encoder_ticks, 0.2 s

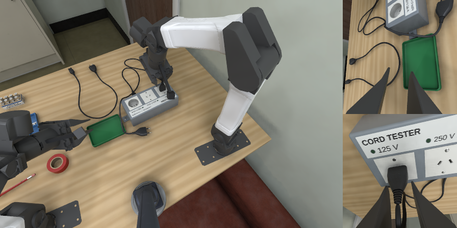R joints 24 2 112 47 100 16, 358 -188 82, 37 -2 -93, -9 99 -6, 34. L joints 28 -40 156 15 75 103, 263 95 114, 53 -57 -63, -70 13 -70, 30. Camera -97 -28 631, 48 -22 -85, -41 -91 0
2317,2068,3319,2584,3183,2232,34,2368,1590,3823,2215,2901,3217,30

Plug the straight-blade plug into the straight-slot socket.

2317,2055,3319,2597,3171,2231,34,2368,1590,3823,2215,2901,3217,30
